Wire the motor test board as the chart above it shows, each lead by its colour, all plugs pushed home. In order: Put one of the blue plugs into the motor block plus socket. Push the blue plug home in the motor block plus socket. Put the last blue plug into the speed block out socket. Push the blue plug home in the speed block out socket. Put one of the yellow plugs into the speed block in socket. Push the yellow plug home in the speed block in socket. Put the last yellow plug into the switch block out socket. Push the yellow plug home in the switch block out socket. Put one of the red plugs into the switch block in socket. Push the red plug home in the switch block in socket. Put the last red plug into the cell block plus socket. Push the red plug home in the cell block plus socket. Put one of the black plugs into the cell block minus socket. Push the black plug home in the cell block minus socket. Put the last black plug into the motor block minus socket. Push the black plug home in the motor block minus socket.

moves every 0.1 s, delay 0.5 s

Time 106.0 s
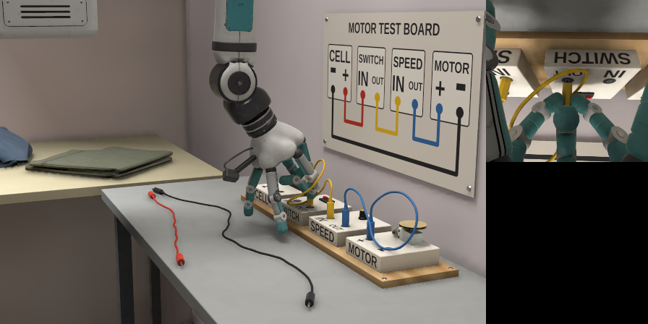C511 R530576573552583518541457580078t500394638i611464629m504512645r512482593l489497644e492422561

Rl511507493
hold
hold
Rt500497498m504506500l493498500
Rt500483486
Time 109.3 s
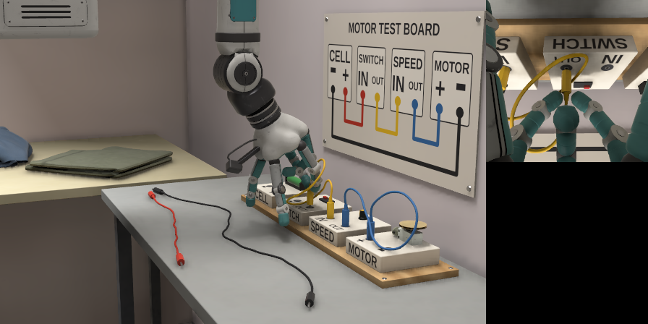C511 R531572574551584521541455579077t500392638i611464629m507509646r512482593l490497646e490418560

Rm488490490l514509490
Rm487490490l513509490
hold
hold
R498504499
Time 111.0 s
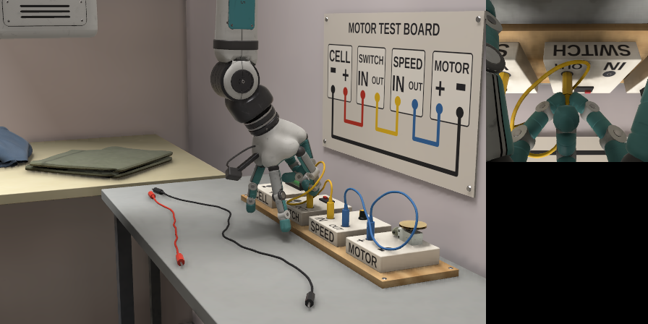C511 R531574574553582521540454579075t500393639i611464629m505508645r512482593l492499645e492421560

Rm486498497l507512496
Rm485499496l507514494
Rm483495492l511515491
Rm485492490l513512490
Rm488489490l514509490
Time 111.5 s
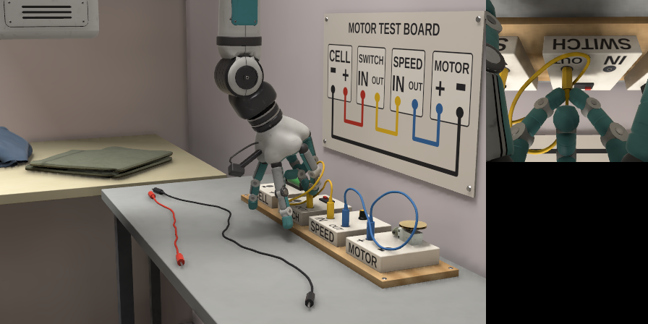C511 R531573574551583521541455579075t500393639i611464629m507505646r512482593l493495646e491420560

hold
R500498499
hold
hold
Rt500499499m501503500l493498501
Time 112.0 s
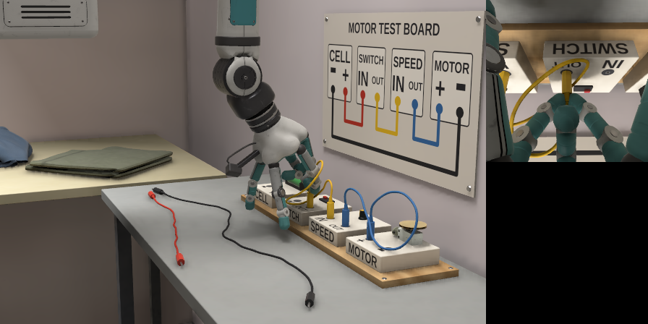C511 R531574574551584520541456579076t500393639i611464629m502510647r512482593l490501647e491420560

Rt500485487m504506501
Rt500483485m504506501l493498501
Rm505506501l493497501
Rm505503500l497497500
Rt500498498m504501499l499497499
Rm502499499
R500499500m501499499l500498499
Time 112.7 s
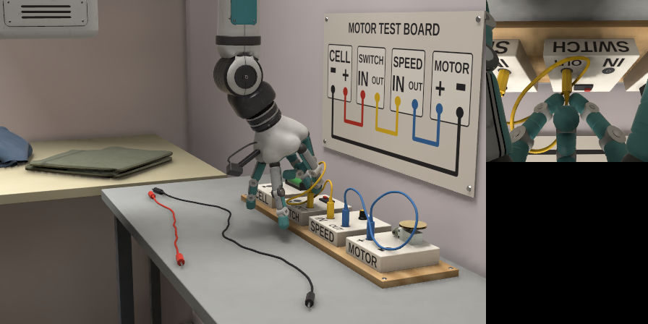C511 R531573574551584521541455579087t500381629i611464629m505513648r512482593l485499648e491419560

Rl500499500
hold
hold
hold
hold
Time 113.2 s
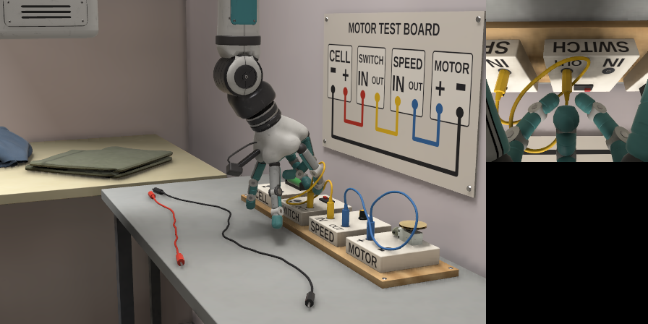C511 R531573574551584521541455579093t500375623i611464629m510515647r512482593l483495647e491419560

R498500499
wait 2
R499499499
hold
R499498499
R497494498
R494488497
R488479494500501500500
R480472490500501502500
R470475482499498508500
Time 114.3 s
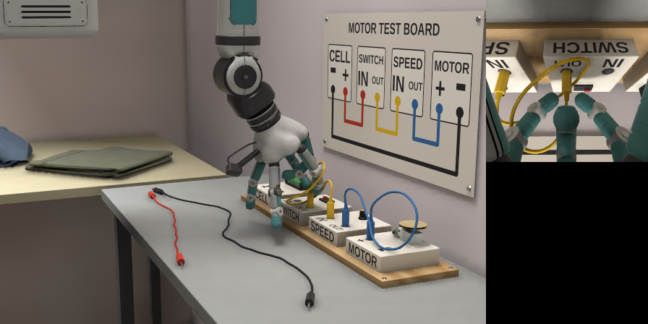C511 R531573574551584521541455579093t500375623i611464629m510515646r512482593l482495647e491419560

R463483476497494514500
R465491475493490518500
R471497479490488518500
R484500487491491512500
R494501494494495506500
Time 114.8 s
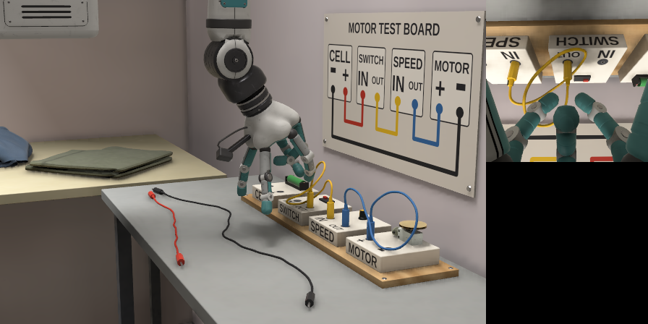C511 R524563570548585520543457579093t500375623i611464629m510515646r512482593l482495647e484407555

R497500498495497504500
R498499499496498503500
R498499499497498503500
R498500499497497503500
R497500499496497502500
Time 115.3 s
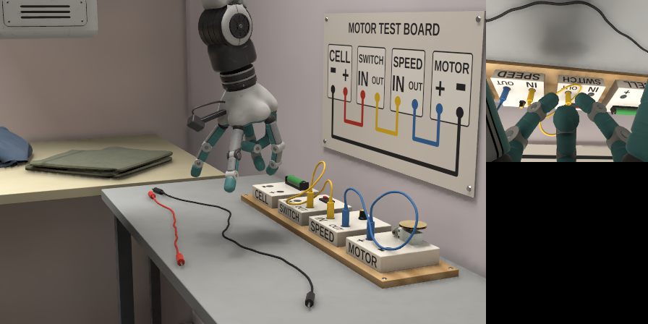C511 R509561560521597513538479590093t500375623i611464629m510515646r512482593l482495647e478400551

R497500498496498502500
R498500498496498502500
R499500497496498502500
R498499498496498502500
R496499500496497504500
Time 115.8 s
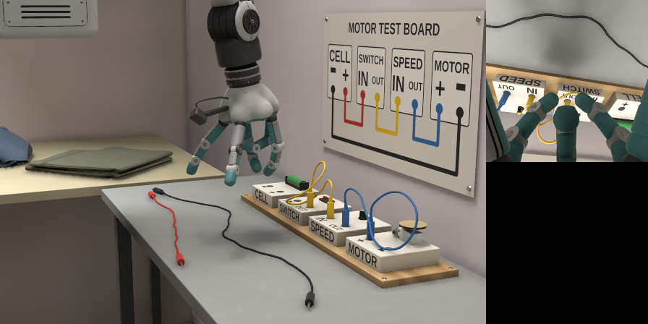C511 R508561559515599507534488593093t500375623i611464629m510515646r512482593l482495647e478399554

R495500499493495507500
R495501497490494509500
R495500497489493508500
R492501495486490509500
R486503492482486511500
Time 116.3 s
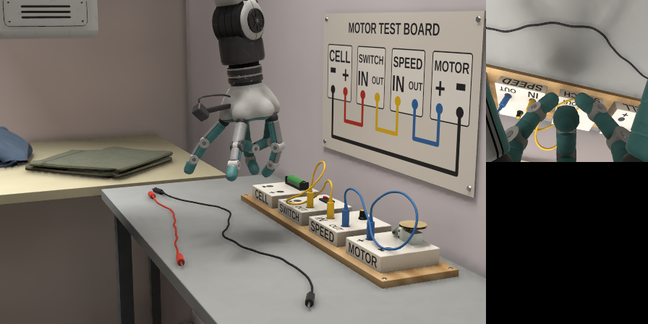C511 R507561558511599500530497595093t500375623i611464629m510515646r512482593l482495647e478399557

R482505490480483511500
R482505489479480510500
R482505489479479509500
R482506490480478507500
R482507491480477506500
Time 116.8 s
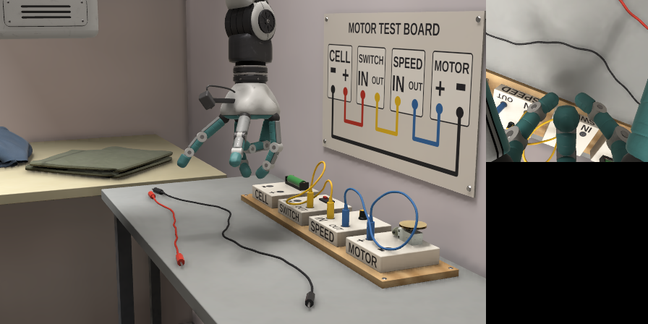C511 R503562556496597478514522596093t500375623i611464629m510515646r512482593l482495647e480403566

R483507491480477506500
R482508490481477506500
R480509488482476506500
R474514484485481507500
R467521478489490509500
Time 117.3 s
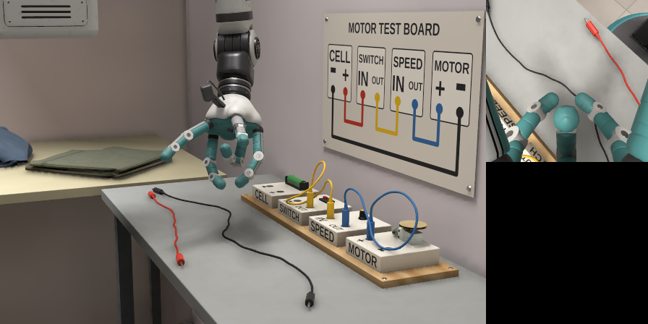C511 R493565549498580440471557577093t500375623i611464629m510515646r512482593l482495647e482415583

R470524478493496508500
R479522484497499505500
R488517491498501503500
R494512496
R498506498
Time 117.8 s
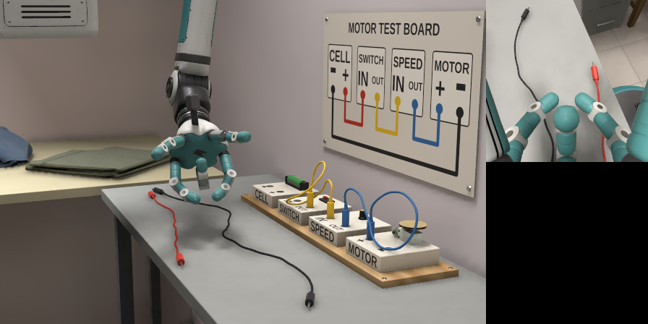C511 R482570542517557420439570537093t500375623i611464629m510515646r512482593l482495647e482436600

R499502499
R500500499
hold
hold
hold
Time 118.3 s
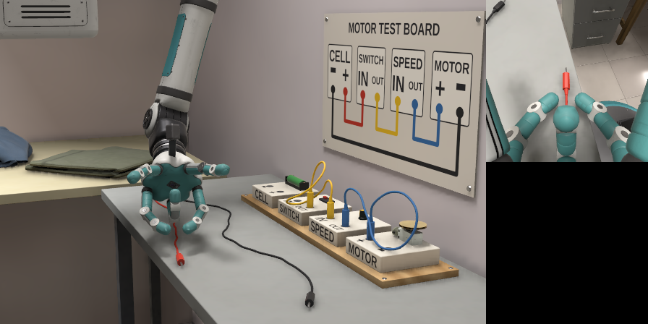C511 R473580536514553417434568532093t500375623i611464629m510515646r512482593l482495647e484448601

R501501493
R502504486501499500500
R503509481501498500500
R503512481501498499500
R501515487
R500515494
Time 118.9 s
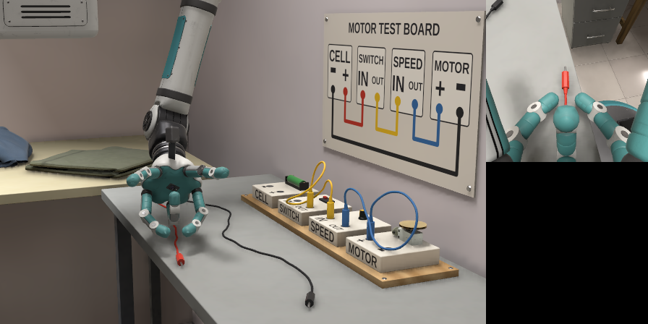C511 R474581535514554417434568532093t500375623i611464629m510515646r512482593l482495647e485448600

R500511497
R499507499
R499504499m500501501
Rm499504502r500501501l497503501
Rm498507503l494506501
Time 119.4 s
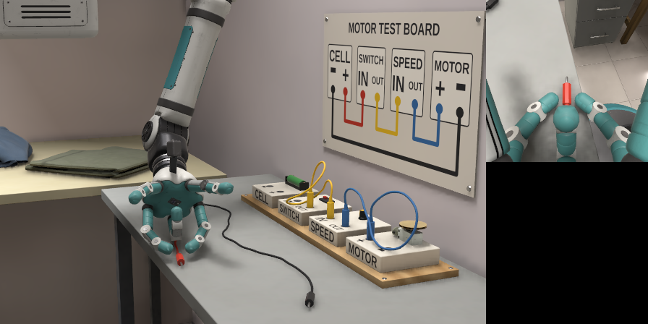C511 R475588527516555418433567532093t500375623i611464629m510515646r512482593l482495647e490456592

Rm497510503l492508501
Rt500512511m490497500l505510500
Rt500518515m488489491l512509493
Rm489490491
Rm492495493l504507495
Rl503508496
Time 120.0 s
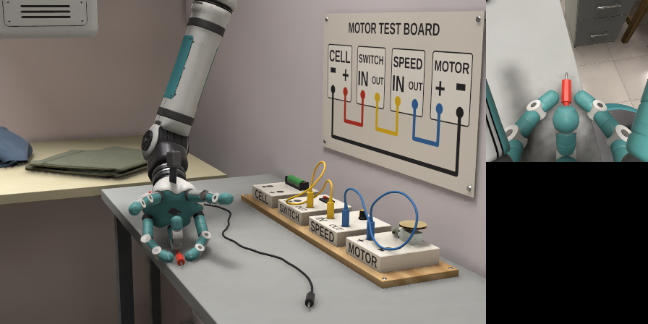C511 R475589527516555418434568532093t500375623i611464629m511512646r512482591l485492646e490457591

hold
hold
Rl503508497
hold
hold
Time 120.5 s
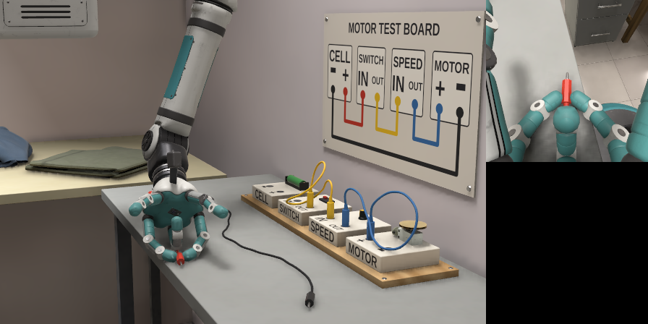C511 R475589527517555418434567532077t500393638i611464629m508508644r513482591l489495644e490457591

R500496499
R501489500
R504479505501501499500
R509471511503504497500
R515471515507511495500
R518475517511519493500
R519481517513524493500
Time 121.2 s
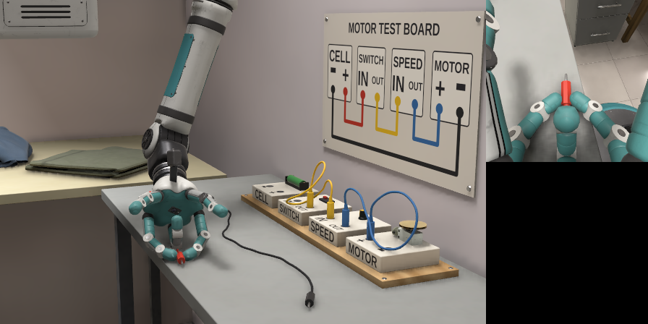C511 R476586528516555418434567532076t500393638i611464629m506508643r512483593l485498645e490455591

R518485516514525493500
R518487516516524493500
R518488516517523492500
R518489517518522492500
R518490518518521492500
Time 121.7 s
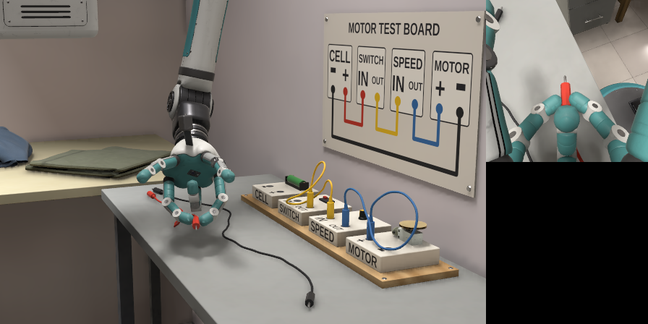C511 R483574536502567425452566558076t500393638i611464629m506508643r512483593l485499645e488431586

R519491519518521491500
R519492521519520489500
R520493521519517487500
R518494520518515487500
R512496514514510490500
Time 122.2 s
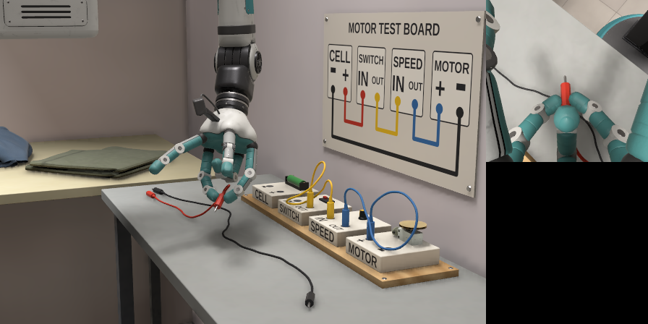C511 R493568548486588454494546589076t500393638i611464629m506508643r512483593l485499645e485413572

R506498507509505492500
R503499504507504494500
R502499504507504494500
R502500503507503494500
R503500504508504493500
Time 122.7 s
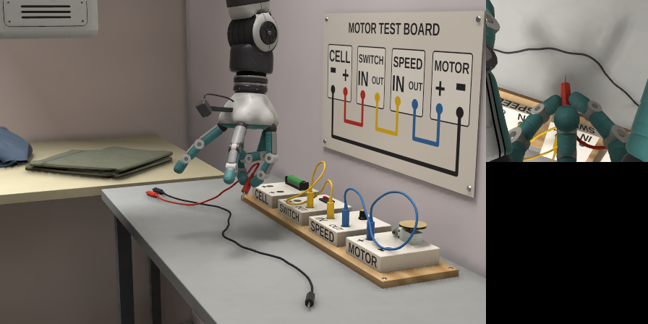C511 R504565560499599489530511595076t500393638i611464629m506508643r512483593l485500645e481404563

R505499509513507490500
R510499515517510486500
R519499525514510484500
R527500533509510483500
R529503537504508484500
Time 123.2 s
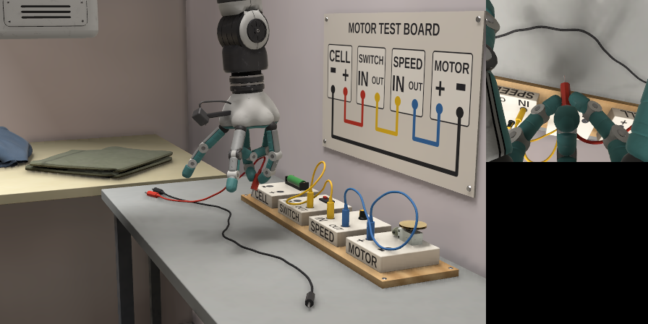C511 R506565563510600501536495593076t500393638i611464629m506508643r512483593l485500645e481403559

R527506535501505486500
R520510526500502490500
R512513515500500495500
R505511506
R501508501
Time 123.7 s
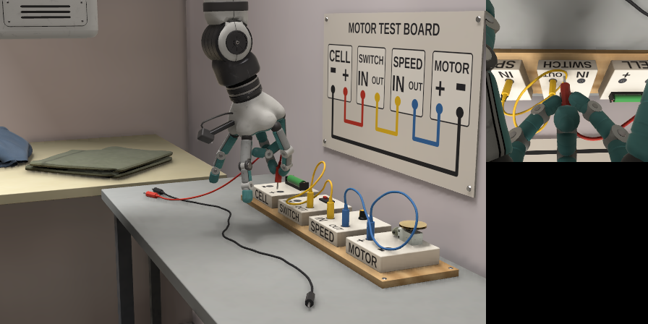C511 R519566578539590517546465582076t500393638i611464629m506508643r512483593l485500645e483408565

R500504500
hold
hold
hold
R498500499503500501500
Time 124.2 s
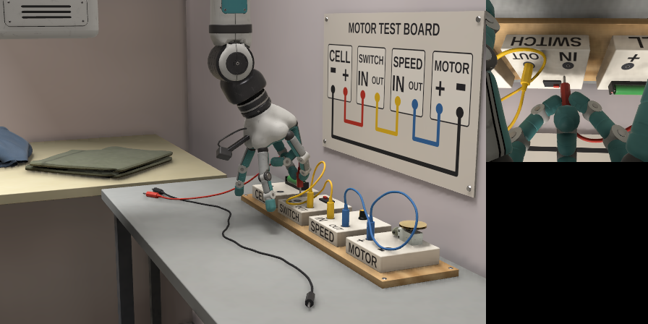C511 R526571586548586516544461581076t500393638i611464629m506508643r512483593l484500645e486416573

R497500499505500501500
R497501498505500501500
R497502498504500501500
R497502499
R498503499
R499504499
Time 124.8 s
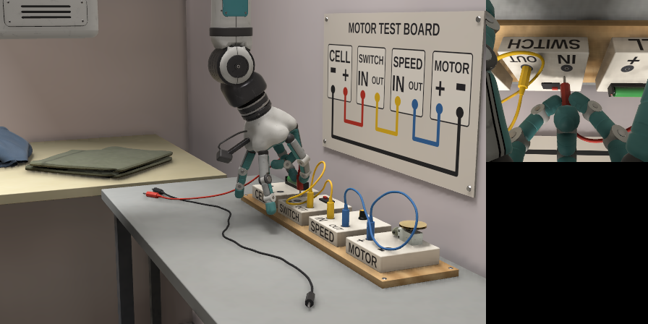C511 R525572586547586519544459580076t500393638i611464629m506508643r512483593l484500645e487417572

R499504499
R499503499
R500503499
hold
hold
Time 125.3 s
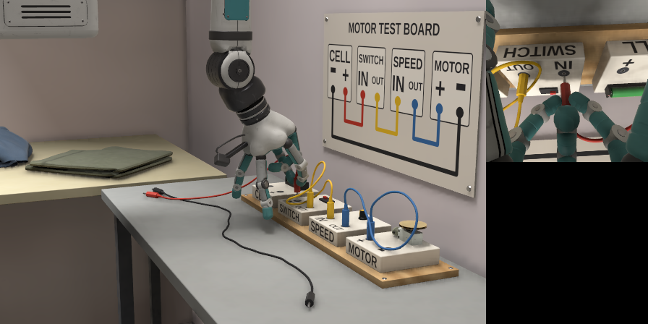C511 R524574586546586523544456578076t500393638i611464629m506508643r512483593l484500645e489419570

R499501500
hold
hold
R499503499
R498505498
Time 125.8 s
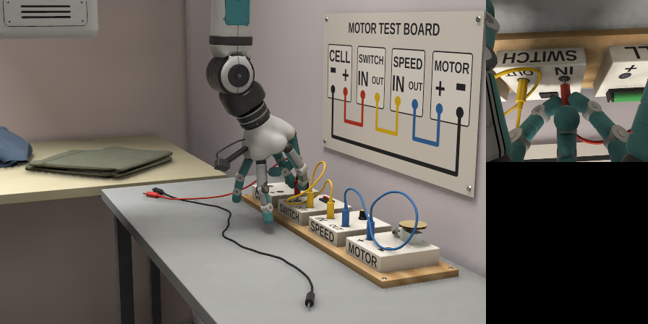C511 R525575586546586523544456578075t500393638i611464629m506507643r512483593l484501645e489420570

R498506498
R499506499
R499504499
R499503499
R499500499
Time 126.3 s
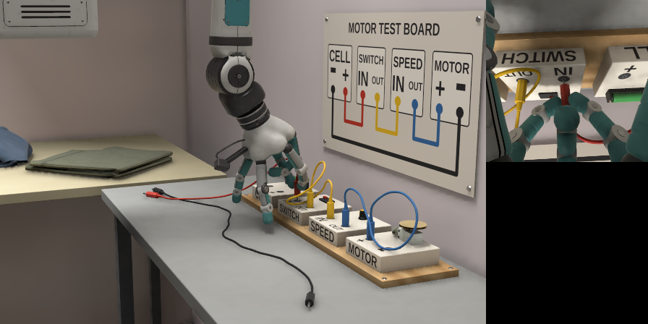C511 R524576586546586523544456578075t500393638i611464629m506507642r512483593l483502645e490421570

R500498499
R500498499
hold
hold
Rt500505504m504506500l495498500
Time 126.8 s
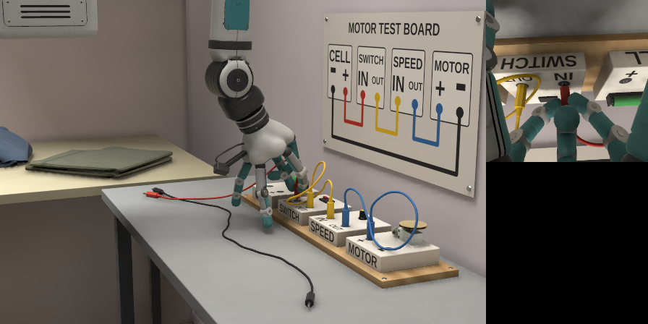C511 R524577586546586523544455578075t500393638i611464629m505507642r512483593l483503645e490421570

Rt500490493l493498500
Rt500481484m504506500l493498500
Rm505507501l497497501
Rm503505503l502496501
Rm501502503l505496501
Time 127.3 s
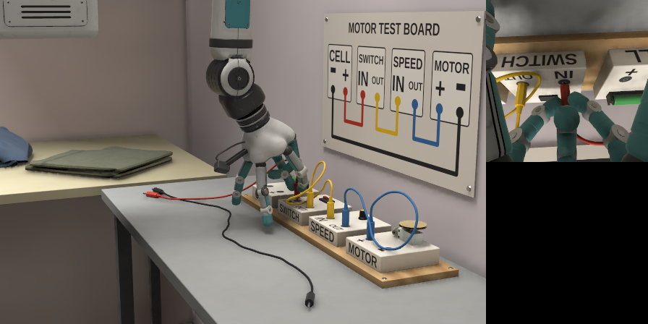C511 R524576586546586523544456578075t500393638i611464629m506507642r512483593l483502645e490421570

Rm498499502
Rm499499502l503498500
Rl502499500
hold
hold
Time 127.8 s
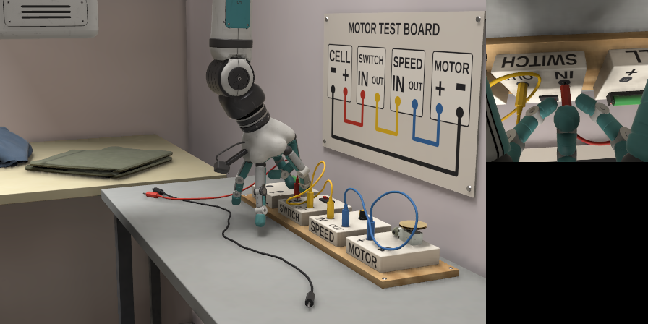C511 R524576586546586522544456578094t500376623i611464629m512516644r512483593l478497646e490421570

R501494500498500497500
R503489500497499494500
R502489501498499495500
R501493500
R501496499
hold
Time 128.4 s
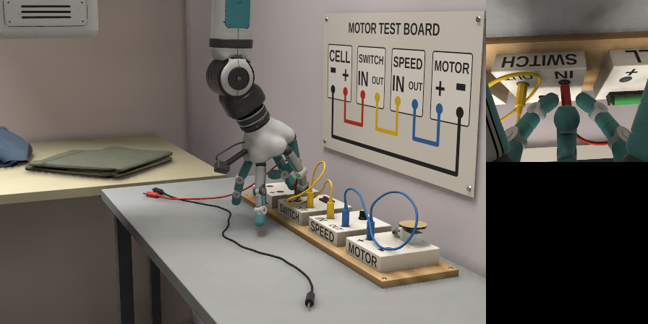C511 R524576586547586522544456578094t500375623i611464629m511515646r512483593l483495646e489420571

hold
hold
Rt500510510m495494500l507502500
Rt500518516
Rm495494499l508502499
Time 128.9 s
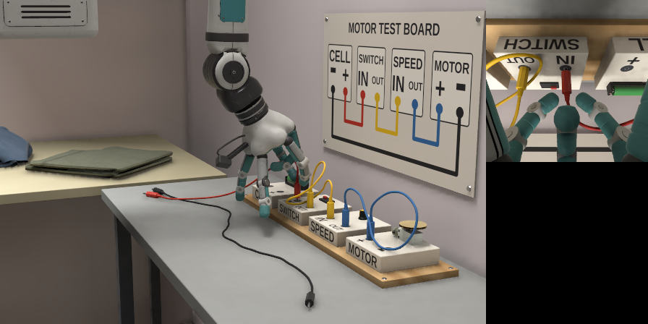C511 R526572587551584520541456580094t500375623i611464629m511515646r512483593l483495646e488418572

Rt500510507m494491496l510503496
Rm495492496l509503496
Rt500501500m494491495l510503495
Rt500499499m493491495l511504494
Rm492491494l512506493
Rm490491493l512507492
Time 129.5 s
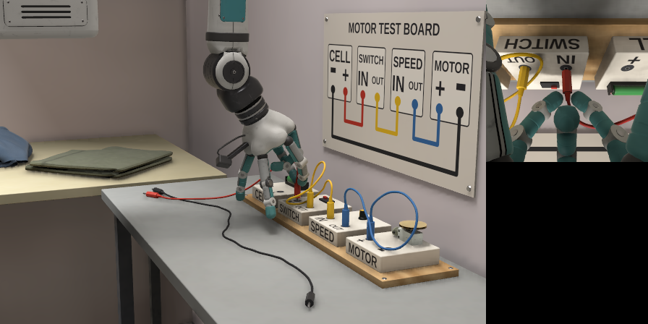C511 R526572587551584520541456580078t500392638i611464629m506509646r512483593l490497646e488418572

Rm488490490l513508490
Rm487490490l513509490
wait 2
R498504499
R497508498
R497510497m496493495l508501496
R497512498m495486491l514500493
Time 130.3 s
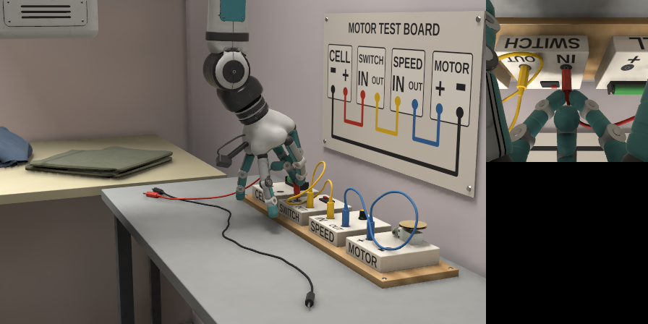C511 R526572587551584520541456580075t500393638i611464629m505507646r512483593l492497646e488418572

R496512498m497482490l516496492
R497511498m499481490l517495490
Rm500481490l518494490
Rl518494490
R495506498
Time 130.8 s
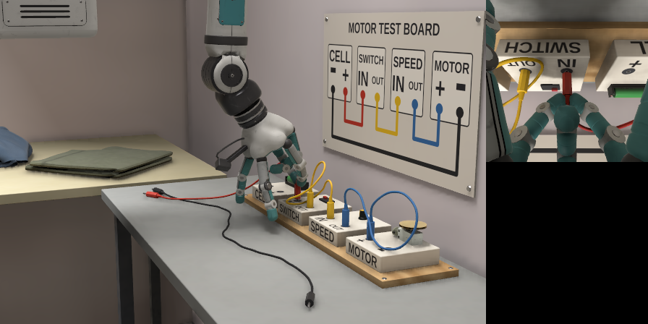C511 R525574586552583521540455580076t500393638i611464629m503510646r512483593l491500646e489421572

R496503499
R497500499
R497498499
Rm490497497l506509497
R495500498m485499497l506514496
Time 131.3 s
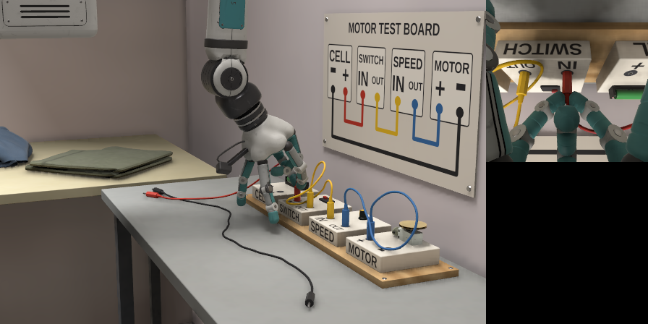C511 R526574586553582521540454579075t500393638i611464629m505507645r512483593l492497645e489421572

Rm485499496l506514495
Rm484496492l510515492
Rm485491490l513513490
Rm488489490l514510490
hold
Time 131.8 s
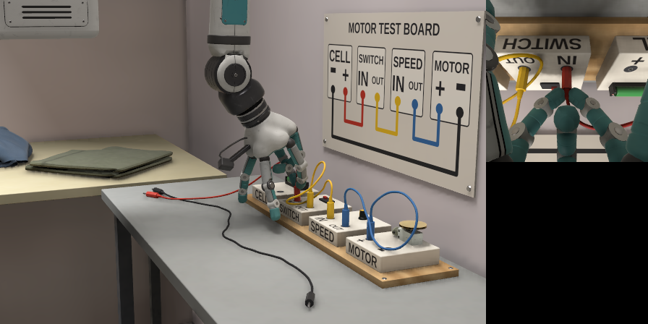C511 R526573586551583520541456580075t500393638i611464629m505506646r512483593l492497646e489419572

R501498500
hold
hold
hold
Rt500497498m504506501l493498501
Rt500484486
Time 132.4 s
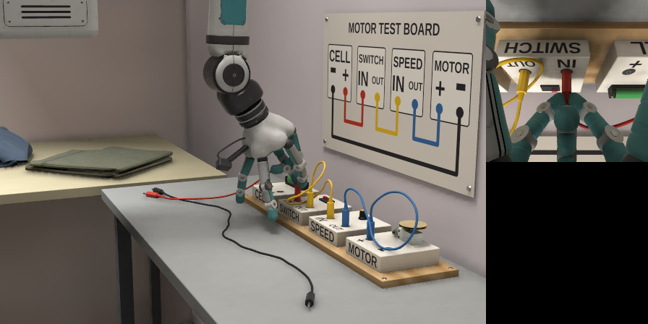C511 R526573586551584520541456580075t500393638i611464629m502509647r512483593l490500647e489419572

Rt500483485m504507501l493498501
Rm505506500l493497500
Rm504503499l497497499
Rt500496496m503500499l499497499
Rm502499500
hold
Rl500499500
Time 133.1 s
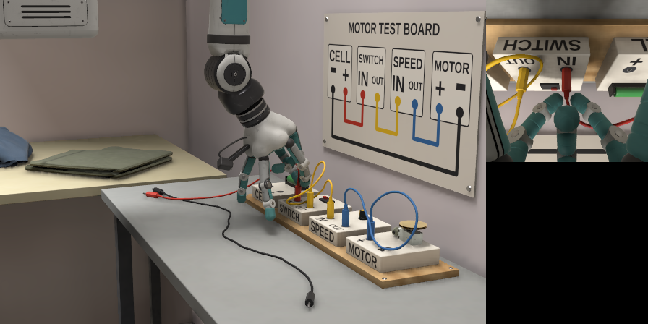C511 R526573587551584520541456580088t500380627i611464629m506514647r512483593l484498648e488419572

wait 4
R499500498
hold
R499499499
hold
hold
hold
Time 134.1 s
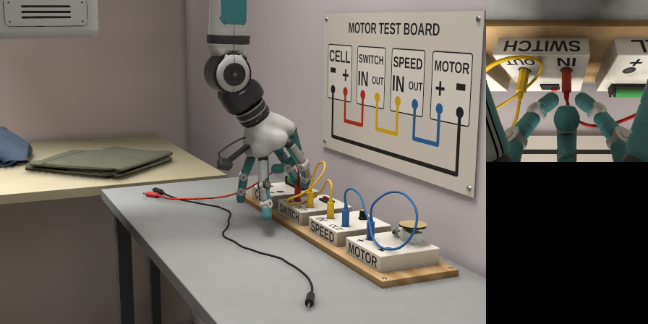C511 R526573587551584520541456580092t500377625i611464629m510515647r512483593l483495647e489419572

R497494498
R493487498
R486478498
R478472501499499501500
R466476511497499506500
R456484522495500511500
R455493529494504515500
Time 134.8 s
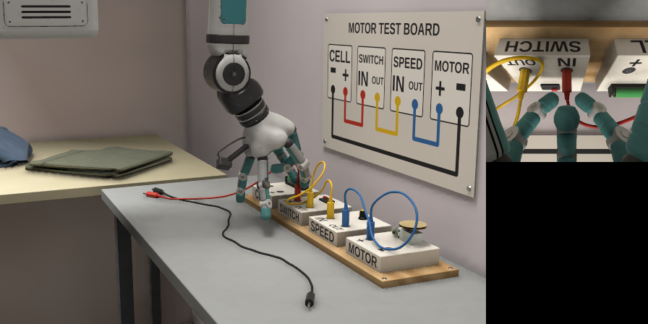C511 R525572586551584520541456580092t500377624i611464629m510515647r512483593l483495647e487417572

R459499529494508517500
R471501521496507516500
R484502512498506515500
R491501506499505513500
R491501507500504512500
